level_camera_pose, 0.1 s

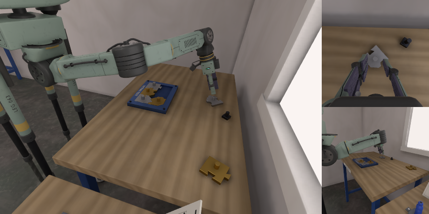R 273 384 722, 37 92 -10, -27 0 -96, 40. Base. Camera 461, 3 57 82, 100 -5 0
R568596431537592490473500404040 B500500500

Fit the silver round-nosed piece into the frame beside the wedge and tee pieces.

R569598430
